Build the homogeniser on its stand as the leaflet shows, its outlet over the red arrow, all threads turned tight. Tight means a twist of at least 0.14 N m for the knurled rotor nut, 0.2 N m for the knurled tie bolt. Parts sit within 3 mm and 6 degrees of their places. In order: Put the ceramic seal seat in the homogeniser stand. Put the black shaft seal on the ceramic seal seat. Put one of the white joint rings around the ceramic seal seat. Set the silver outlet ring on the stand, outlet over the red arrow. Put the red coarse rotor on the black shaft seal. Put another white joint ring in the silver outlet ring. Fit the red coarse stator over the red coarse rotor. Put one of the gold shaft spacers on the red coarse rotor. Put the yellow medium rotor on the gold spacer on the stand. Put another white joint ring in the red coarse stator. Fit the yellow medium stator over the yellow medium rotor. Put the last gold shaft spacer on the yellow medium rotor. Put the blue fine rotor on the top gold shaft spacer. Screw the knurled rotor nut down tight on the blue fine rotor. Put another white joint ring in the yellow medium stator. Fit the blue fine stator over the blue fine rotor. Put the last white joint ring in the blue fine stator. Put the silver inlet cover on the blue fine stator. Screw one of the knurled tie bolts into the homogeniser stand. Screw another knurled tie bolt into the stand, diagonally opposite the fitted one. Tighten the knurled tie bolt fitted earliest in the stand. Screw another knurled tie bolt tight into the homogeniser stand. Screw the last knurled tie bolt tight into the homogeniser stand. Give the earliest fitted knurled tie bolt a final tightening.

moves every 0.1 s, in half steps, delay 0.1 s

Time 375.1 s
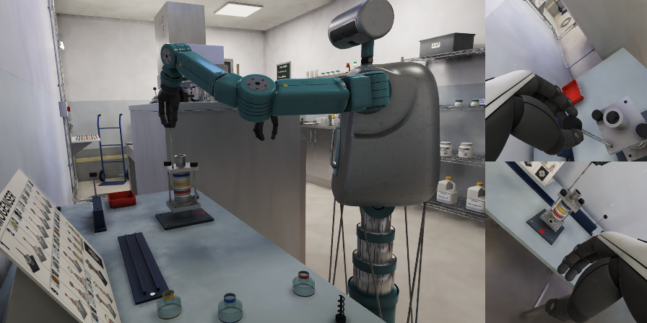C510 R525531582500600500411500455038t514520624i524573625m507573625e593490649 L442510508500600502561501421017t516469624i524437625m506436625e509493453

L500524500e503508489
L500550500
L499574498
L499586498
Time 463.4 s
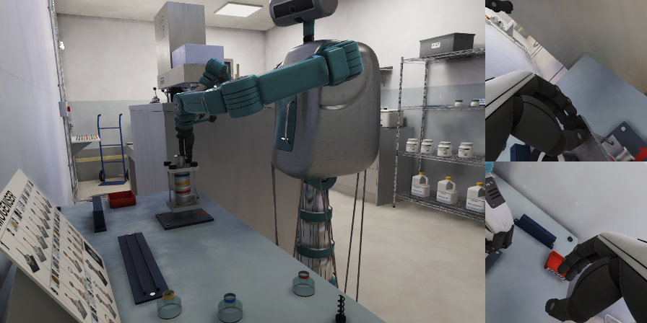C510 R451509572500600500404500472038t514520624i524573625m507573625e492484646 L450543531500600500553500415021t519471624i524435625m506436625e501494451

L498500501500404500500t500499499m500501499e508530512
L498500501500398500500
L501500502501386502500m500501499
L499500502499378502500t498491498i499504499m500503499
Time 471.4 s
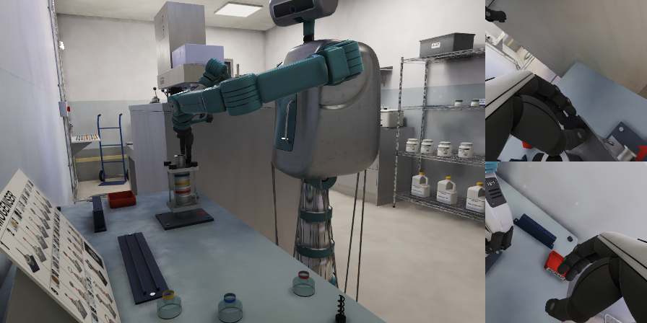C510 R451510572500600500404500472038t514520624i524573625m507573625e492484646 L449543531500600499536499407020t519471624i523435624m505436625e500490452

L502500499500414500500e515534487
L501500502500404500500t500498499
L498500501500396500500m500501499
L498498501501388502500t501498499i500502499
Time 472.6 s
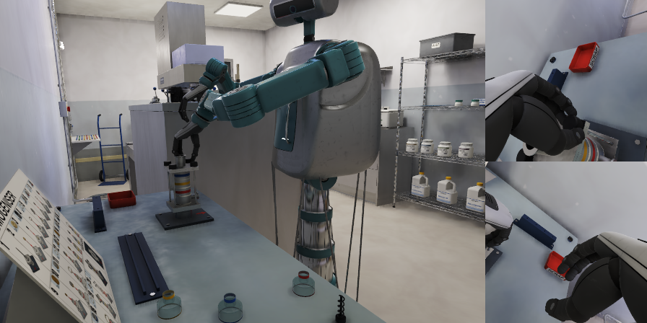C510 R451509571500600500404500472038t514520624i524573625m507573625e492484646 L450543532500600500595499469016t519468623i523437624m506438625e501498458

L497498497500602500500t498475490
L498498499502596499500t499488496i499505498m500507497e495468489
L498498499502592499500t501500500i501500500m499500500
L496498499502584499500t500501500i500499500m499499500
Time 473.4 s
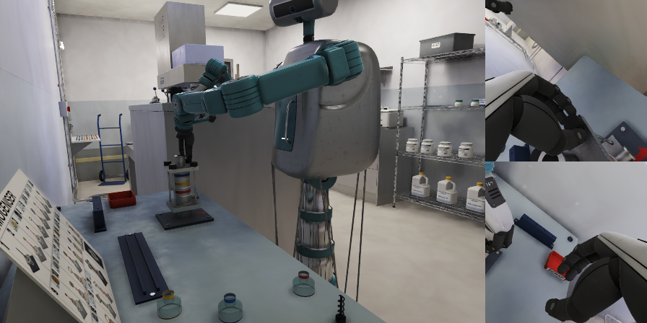C510 R451510572500600500404500472038t514520624i524573625m507573625e492484646 L449543531500600500545499411020t519471624i524434624m505436625e500492452

L500498500501404502500t499499499
L501500502501398502500
L499500502500388500500
L499500502500378500500t497502501i500498501m501504500
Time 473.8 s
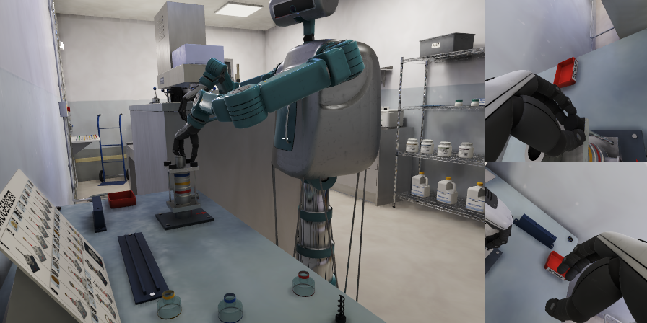C510 R451509572500600500404500472038t514520624i524573625m507573625e492484646 L450543531501600500596499471021t518471623i524435625m505436625e502500457

L499500502498374501500t498493499i500502500m501504499e488518603
L499498502498420501500t500480494i499508498m500509496e482484568
L501500502498514501500t503470489i498513496m499512494e489466482
L498500499498590501500t505472489m499513493
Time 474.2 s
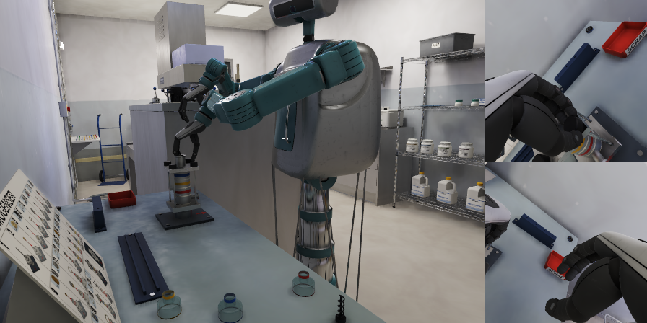C510 R451509572500600500404500472038t514520624i524573625m507573625e492484646 L450543532500600500598500518017t514470624i523438624m506438625e499499467

L499500498500620500500t505471489i499511497m500514494
L498500499500620500500i499511496e511472422
L498498499500610500500i498512496
L498500501502598499500t502475490i498511496m500513494
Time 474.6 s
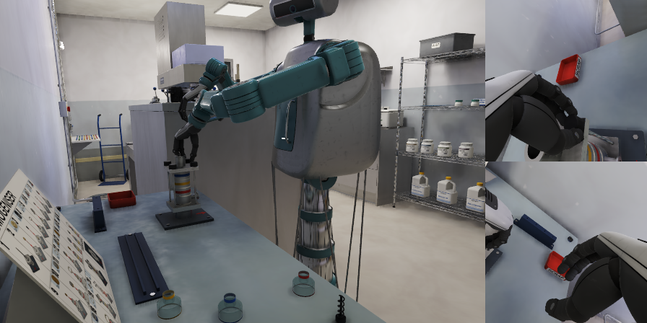C510 R451510572500600500404500472038t514520624i524573625m507573625e492484646 L450543531500600499580499441016t517469624i524437625m506438625e501493451

L498500501502592499500t500489497i499505499m500506498e494474493
L498500501502588499500t500501500i501500500m499500500
L498498501502582499500i500499500m500499500
L500500500500532500500t500501500i500498500m500498500
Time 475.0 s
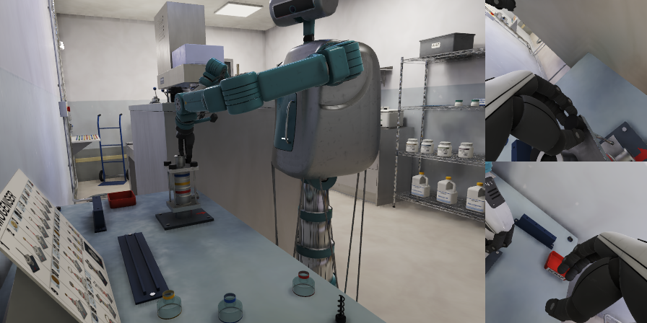C510 R451509572500600500404500472038t514520624i524573625m507573625e492484646 L449543532500600500530500405019t517471624i525435625m505437625e500491453

L500500500500466500500t499501500
L502500499500426500500e514516477
L502498499501410502500e516538491
L500500500501402502500
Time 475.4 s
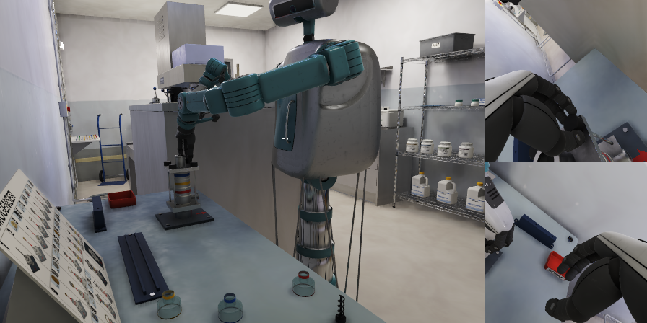C510 R451509571500600500404500472038t514520624i524573625m507573625e492484646 L450543531501600500564499423022t516472624i524434625m506435625e502494451

L498498501501418502500m500500499
L498498501501456502500
L498498501500486500500i500501500
Li500502500
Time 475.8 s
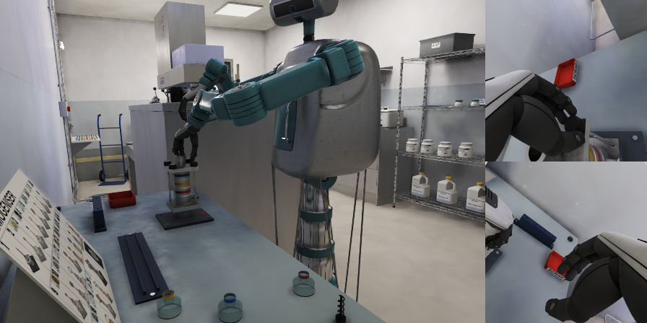C510 R451509572500600500404500472038t514520624i524573625m507573625e492484646 L449543532500600500588500452022t516472624i524434625m506436624e502497453

Lt501499499
L500502500498494501500
L501502502498456501500
L501502502500410500500t499501500m501500501
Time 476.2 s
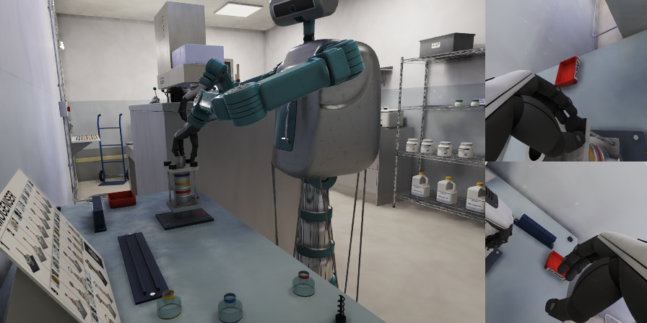C510 R451509571500600500404500472038t514520624i524573625m507573625e492484646 L449543531500600500593500464022t517472624i524436625m506435624e502498455

L501500502500382500500t499502501i500499501m501503501
L501498502500386500500t499502501e484502596
L501498502499464502500m500505500
L500500500499558502500t500489498i499506498m499504498
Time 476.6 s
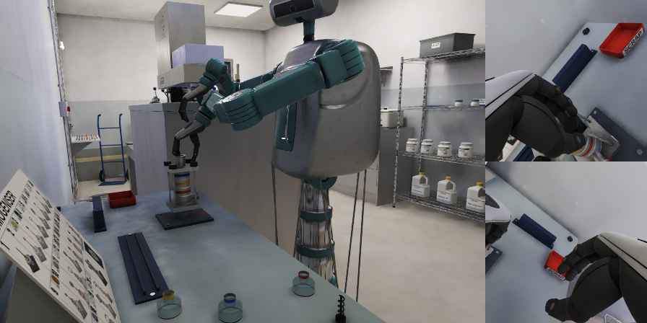C510 R451510572500600500404500472038t514520624i524573625m507573625e492484646 L449543532500600500597500525024t516475625i524434626m507437626e500500469

L501502496500610500500t501478493i498512496m499509495
L501500498500622500500t502472490i498514495m499511494e511472414
L500498500500614500500t502473489i498513495m500513494
L499498498502602499500t501474490
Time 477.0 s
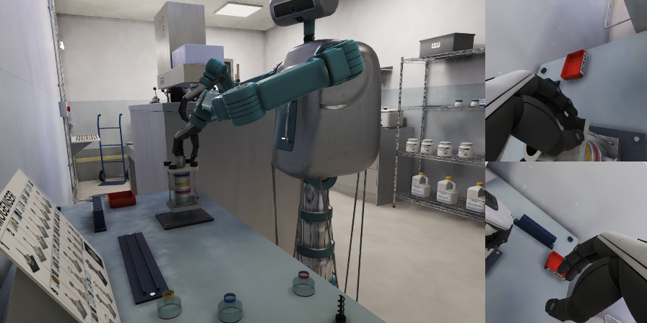C510 R451509572500600500404500472038t514520624i524573625m507573625e492484646 L450544532500600499585499447016t517470624i524438625m506439624e501495453

L499498498502594499500t501483494i498509497m500509496
L500498500502588499500t500496499i499502500m499502499e490476503
L500498500500586500500t500501500i500499500m499500500
L498496501500560500500t500502500i500499500m500499500
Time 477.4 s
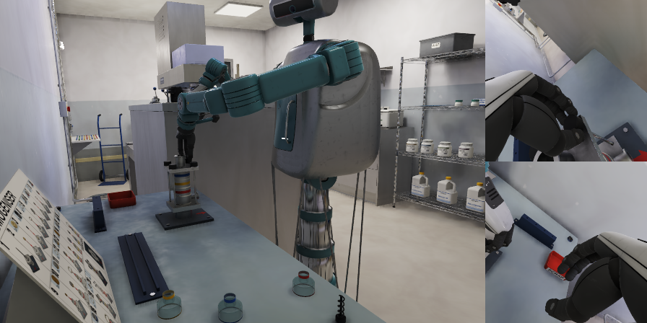C510 R451510572500600500404500472038t514520624i524573625m507573625e492484646 L449543532500600500543500410018t517470624i524436625m506438625e501492451

L500498500502496499500
L502500499500440500500e513522482
L502500499500414500500e519538486
L500500500500406500500
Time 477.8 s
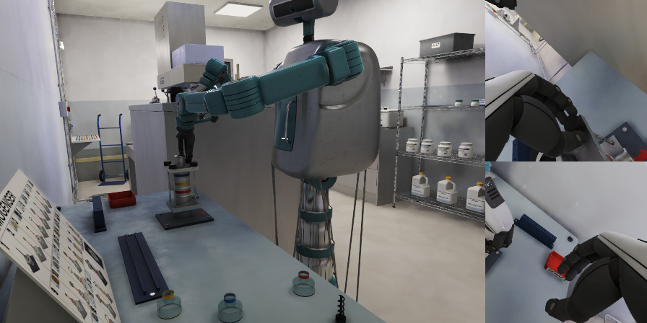C510 R451509572500600500404500472038t514520624i524573625m507573625e492484646 L450543532500600500559500419021t517472624i524435625m506436625e502495451

L498500501500404500500m499501499
L500500500500394500500
L501500502500382500500t498502501i499500500m500501500
L499498502501376502500m501503501
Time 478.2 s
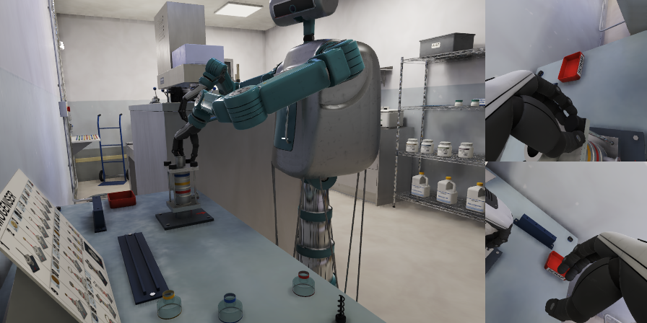C510 R451509571500600500404500472038t514520624i524573625m507573625e492484646 L449543531501600500598499482021t516473624i524435625m505437624e502501459

L501498502498386501500i500499500e484504598
L501500502498464501500t500495499i500502500m501500500
L500500500498558501500t501483495i499507498m500505497
L503502497498612501500t503473490i498513496m499511494e509480408
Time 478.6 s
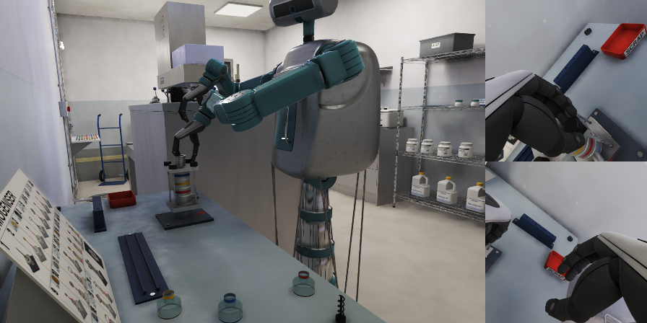C510 R451510572500600500404500472038t514520624i524573625m507573625e492484646 L449543532500600501598500518021t515473624i524436625m506438625e500501469

L501500496500622500500t502471489i498512496m499513494
L499500496500614500500t501472489i498513495m499514493
L497498497500604500500t500473490
L497498497500598500500t500484495i499508498m500509497e493466483
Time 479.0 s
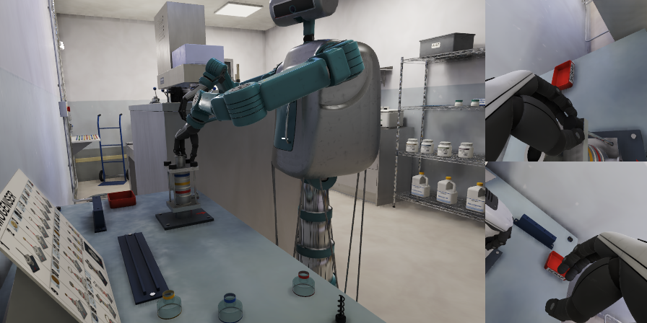C510 R451509572500600500404500472038t514520624i524573625m507573625e492484646 L450543532500600499574500433016t518469624i523438624m506438625e502496451

L497498497502594499500t500497499i500501500m500501500
L497498497502590499500t500501500i500499500m500499500
L498498499502550499500t499502500i500499500m500499500
L500500500500482500500
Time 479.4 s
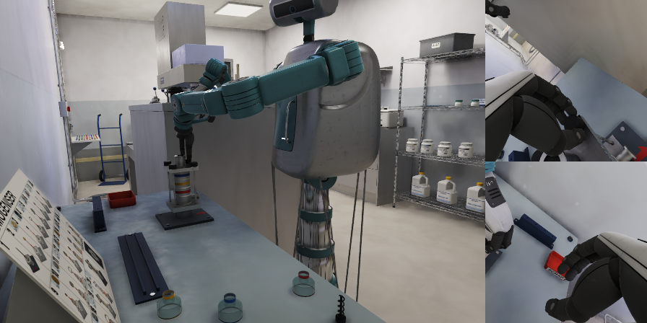C510 R451510572500600500404500472038t514520624i524573625m507573625e492484646 L449543531500600500528500404020t518471624i523435625m506436625e500493454

L500500500500430500500e510510478
L502500499500410500500
L500500500500404500500i499501499
L498500501500400500500i499502499m500500499
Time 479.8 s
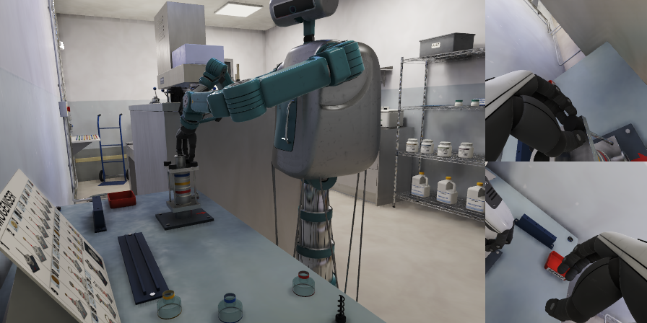C510 R451509572500600500404500472038t514520624i524573625m507573625e491484646 L450543531500600499569499428021t517472624i524435625m506436625e502494451

L498500501500390500500t500499500
L499500502501380502500t498502500i501498500m501504500
L499498502501376502500i501498501
L501498502499404502500e488500582
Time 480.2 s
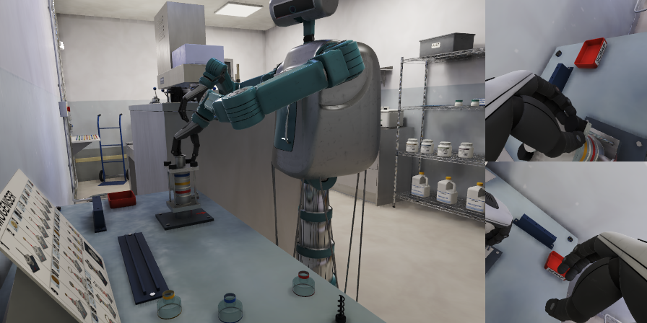C510 R451509572500600500404500472038t514520624i524573625m507573625e491484646 L449543531500600501599500511023t516474624i524434625m507438625e500501465

L501500502498494501500t500492499i500502500m500501499
L500500500498578501500t501480495i499509497m499507496
L503502497499618498500t503471490i498514496m499512494e510478406
L499500496500620500500t502472489i498511496m499514493
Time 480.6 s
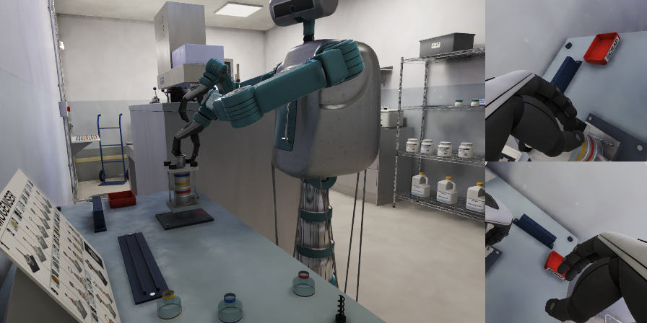C510 R451509572500600500404500472038t514520624i524573625m507573625e492484646 L450543532500600500600500491017t517470624i524437624m506437625e500499463

L497500497500610500500t501473489i498512496m499516493
L498500499502600499500t500474490
L498500499502594499500t500486496i499506498m500508497e494470487
L497500497502588499500t500501500i501500500m501500500
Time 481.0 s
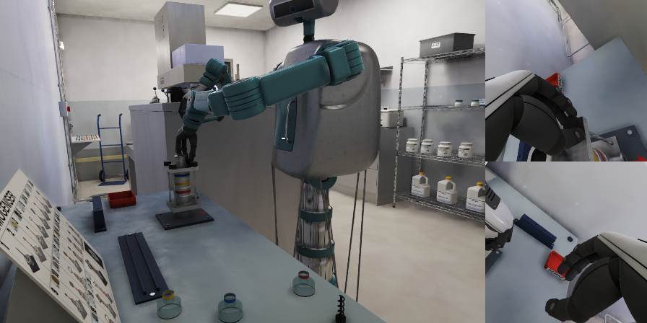C510 R451509572500600500404500472038t514520624i524573625m507573625e492484646 L450543532500600499559500419016t518469624i523437624m506438625e501492451

L495500497500586500500i500499500m500499500
L498500499502544499500t499501500i500499500m500499500
L500500500502478499500
L502500499500432500500e512512478
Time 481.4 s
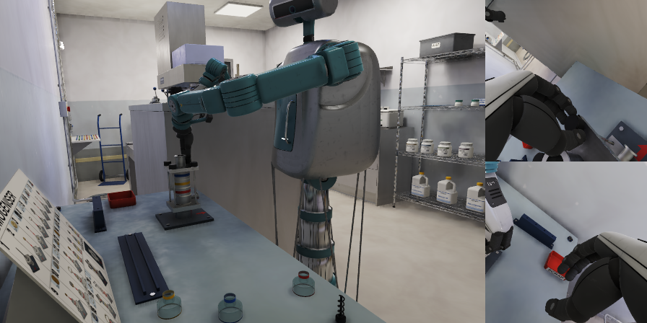C510 R451510572500600500404500472038t514520624i524573625m507573625e491484646 L449543531500600500535500406021t518471624i524435625m506436625e500491452

L502500499500412500500e518536489
L499500502500404500500
L498500501500396500500m500501499
L498498501501388502500i499502500
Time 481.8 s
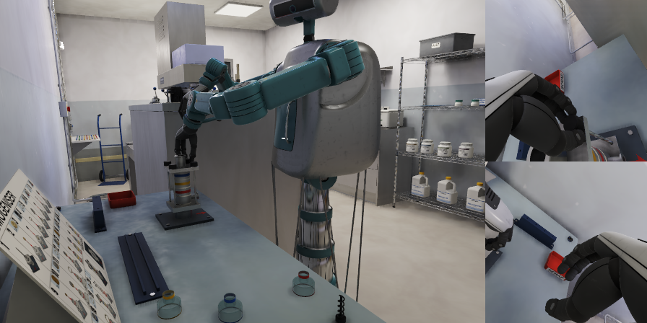C510 R451509572500600500404500472038t514520624i524573625m507573625e492484646 L450543531501600500586499448021t517471624i524434625m506435625e502497453

L499498502501380502500t498501501i500498501m500504500
L499498502499376502500
L499500502498404501500t499500500m500504500e487502585
L501500502498492501500t500490498i500504499m500502499
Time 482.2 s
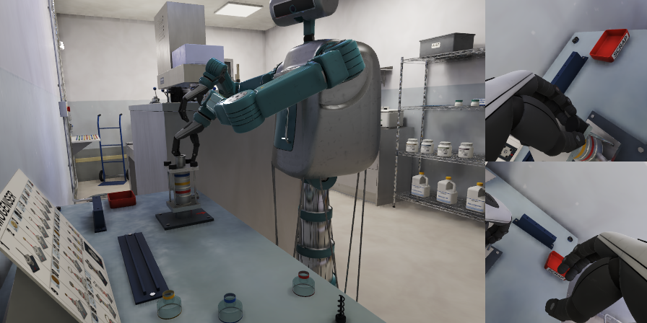C510 R451509572500600500404500472038t514520624i524573625m507573625e492484646 L449543532500600501598500520023t515473625i524433626m506438625e501502465

L500500500498578501500t502479493i499510497m499507496
L501500498500618500500t503469488i498515495m499512493e509476406
L499500498500622500500m499513493
L498498499500612500500t501472489i498513496m500514494
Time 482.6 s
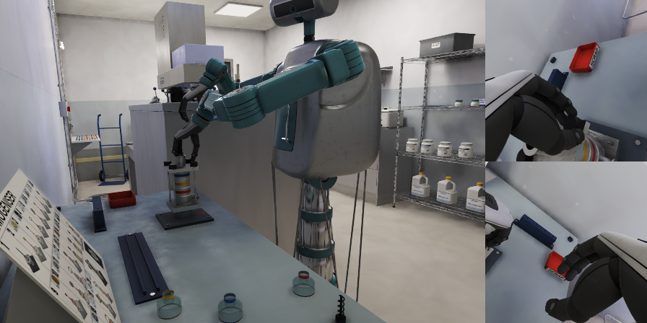C510 R451509571500600500404500472038t514520624i524573625m507573625e492484646 L450543532500600500595500469016t517469624i523437624m506438624e501499458

L498498499500602500500t500474490i498512496
L498498499502596499500t500487496i499506498m500507497e495470489
L498498499502592499500t500500499i500499500m499500500
L498498499502586499500t500501500m499499500
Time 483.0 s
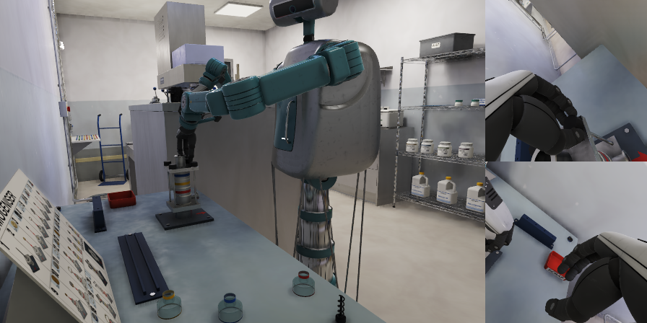C510 R451509572500600500404500472038t514520624i524573625m507573625e492484646 L450543532500600500544500410017t518470624i524436625m505438625e501492452

L498498499502532499500t499501500i500499500m500498500
L500500500500464500500e506506486
L500500500498422501500
L500500500500412500500e509514489
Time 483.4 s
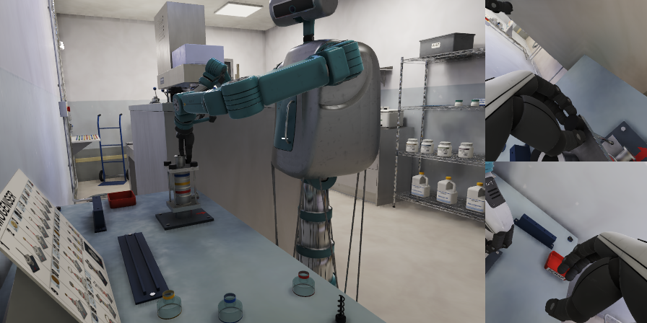C510 R451510572500600500404500472038t514520624i524573625m507573625e492484646 L450543531500600499552499415021t517471624i524434625m505435625e501493451

L498498501502408501500
L500500500500402500500
L499500502500390500500
L499498502501380502500t498501500i500498500m501503500
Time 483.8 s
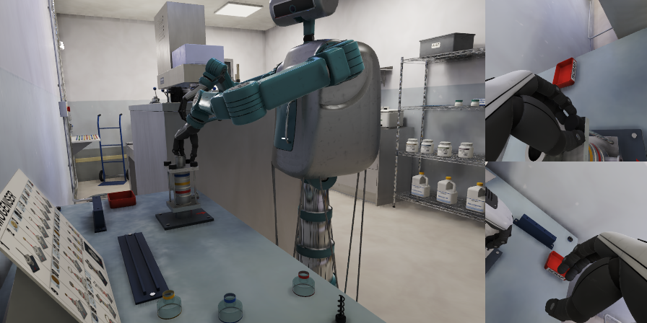C510 R451509571500600500404500472038t514520624i524573625m507573625e492484646 L450543531501600500595499469021t517472624i524435625m505436625e501498456

L499498502501376502500m501504500e484514598
L499498502498412501500e482488576
L501500502498504501500t501491498i500503500m500502499e491474496
L500502500498584501500t502479494i499509498m500507496e503474429
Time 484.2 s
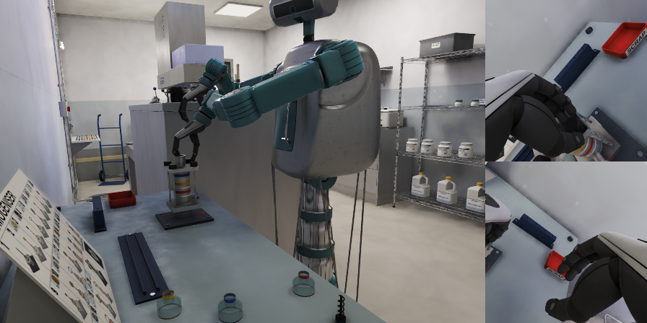C510 R451510572500600500404500472038t514520624i524573625m507573625e492484646 L449543532500600500598500519022t515473624i524433625m506438625e499497467

L501502496500618500500t504469489i498514496m499512494
L499500496500606500500t502471489m499513494
L498498499500562500500t500472489i498511497m499515494
Li498512496m500515493
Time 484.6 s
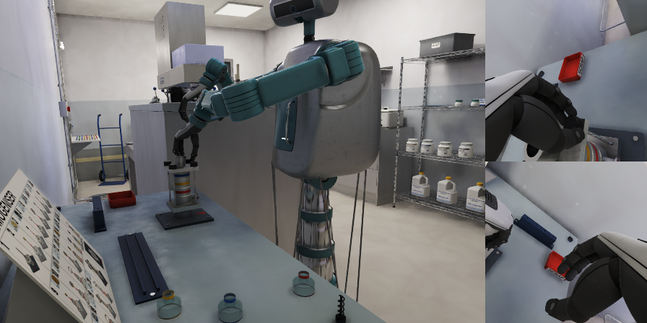C510 R451509572500600500404500472038t514520624i524573625m507573625e492484646 L450543532500600500589500454016t518468624i523437624m505438625e501494453

hold
hold
L498500499500536500500t497478492i499508497m500512495e498478486
L498500499500572500500
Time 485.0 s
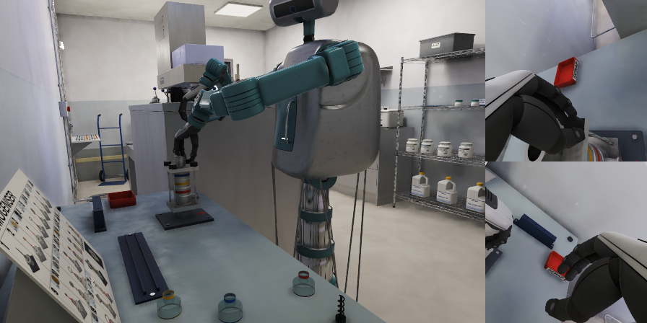C510 R451509572500600500404500472038t514520624i524573625m507573625e492484646 L450543532500600499584500445016t518469624i523437624m506438625e501492452

L498500499500586500500t498486496i500505499m500507497e496466487
L498500499502586499500t500497499i500501500m500502499
L498500499502584499500t500501500i499500500m499500500
L498500499502564499500t500501500i499499500m500499500
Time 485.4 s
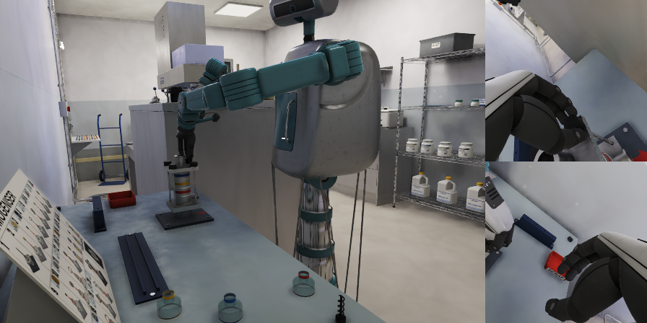C510 R451509572500600500404500472038t514520624i524573625m507573625e492484646 L449543531500600500537500407019t519470624i524436625m506437625e500489452

L498500501500506500500t499502500i499499500m500498500
L500500500500450500500i500499500
L504500501500420500500e513520480
L502500501500408500500e518558499
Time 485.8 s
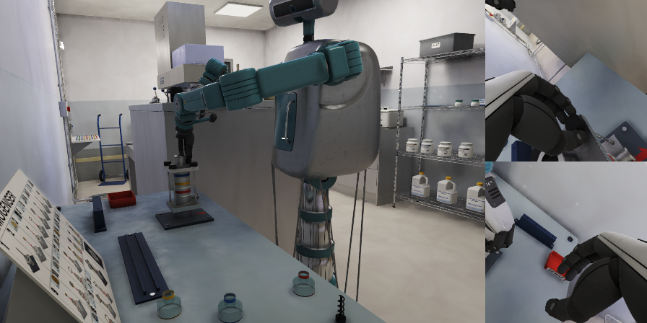C510 R451509572500600500404500472038t514520624i524573625m507573625e492484646 L450543531500600499555499417023t518472624i523434625m506435625e500490450

L498500501500398500500
L498500501500388500500
L501500502501380502500t497499500m500502500
L501500504499376502500t497500500i501504500m500505500
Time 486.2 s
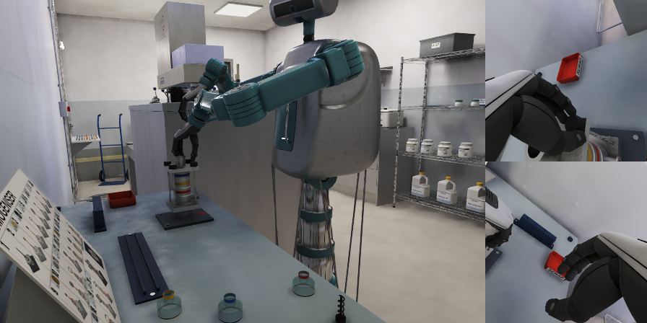C510 R451509572500600500404500472038t514520624i524573625m507573625e492484646 L449543531501600500595499469023t518472624i523434625m506435625e502497454

L501498504498380501500t498500500e485508602
L501498502498454501500m500504500
L500500500498550501500i500504501m500500499
L501502496499608498500t501490498i499503500m500505498e510480410
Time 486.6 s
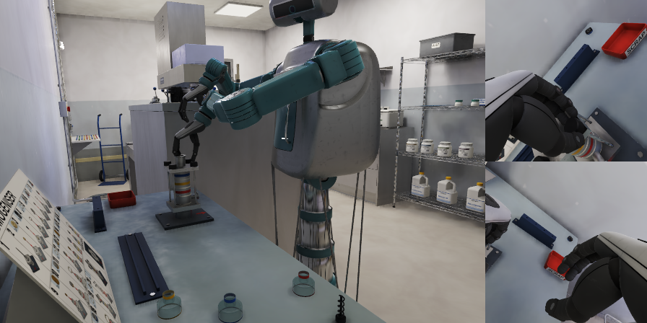C510 R451510572500600500404500472038t514520624i524573625m507573625e492484646 L449543532500600500599500510020t515474625i524438625m506438626e500500465

L503502497500624500500t502478493i498508497m499510495
L502500499500616500500t503468488i497513494m499514494
L500500500500606500500t502471489i497515494
L500500500502598499500t501482494i499510496m500509496e495468481
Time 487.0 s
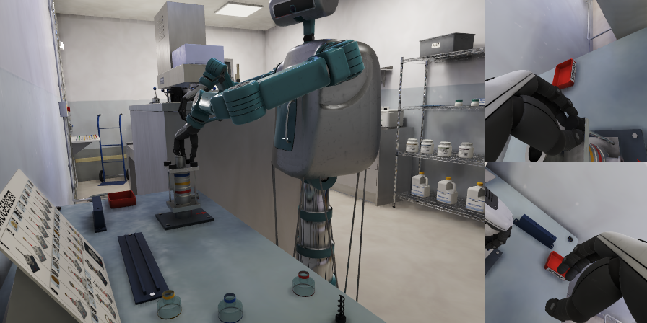C510 R451510572500600500404500472038t514520624i524573625m507573625e492484646 L449543531500600499575499434016t516469624i523437625m506439625e502494451

L500498500502594499500t500496499i500502500m500502499
L500498500502590499500t500501500i500499500m500499500
L500498500502558499500t500503500i500499500m500499500
L500500500500490500500t499503500i500499500m500498500
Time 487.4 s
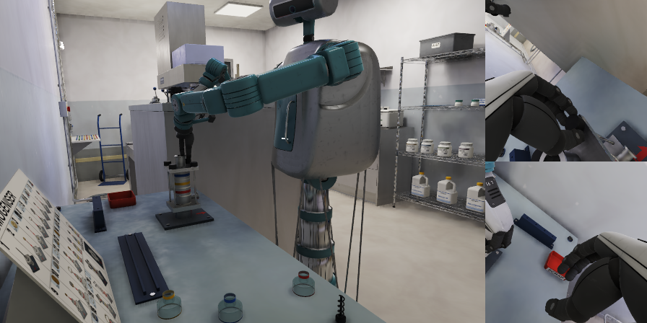C510 R451510572500600500404500472038t514520624i524573625m507573625e492484646 L449543531500600500527500404020t516471624i524435626m506438625e500492453

L502500501499436498500i500499500e512520484
L502500499500412500500t500501500e518538489
L500500500500406500500t500499500
L498498501501402502500
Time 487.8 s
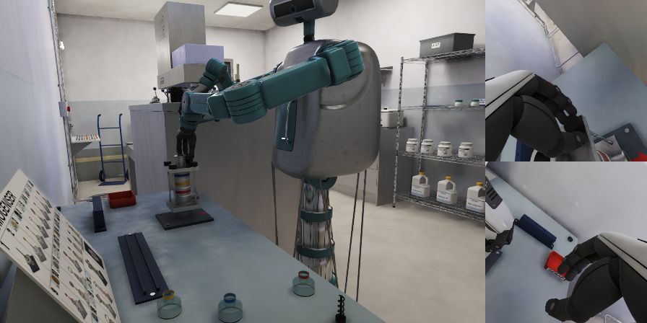C510 R451509571500600500404500472038t514520624i524573625m507573625e492484646 L450543531500600499567499426023t516473624i524434626m506436625e502496451

L499500502500392500500
L501500504500382500500t499498500i500504499m501502500
L501500504500376500500t499500500i500506499m501505500
L501498502499392502500i500506500e482492590
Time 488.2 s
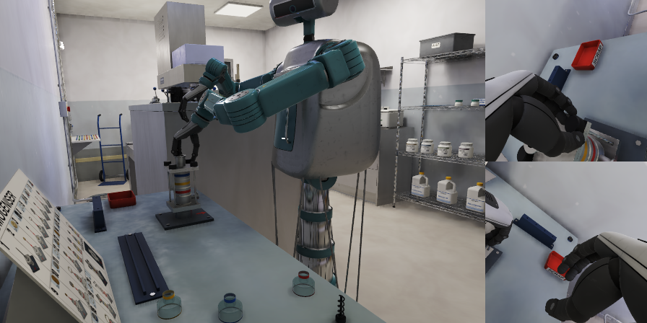C510 R451509572500600500404500472038t514520624i524573625m507573625e492484646 L449543532501600501600499507020t515472624i524437625m506437625e501503465

L501500502498474501500t500498500i500499500m500500499e482466518
L500500500498564501500t502486497i499503499m499505497
L501502498498614501500t503475492i498509496m499510495e507474409
L501500496500624500500t503469488i498513495m499514494
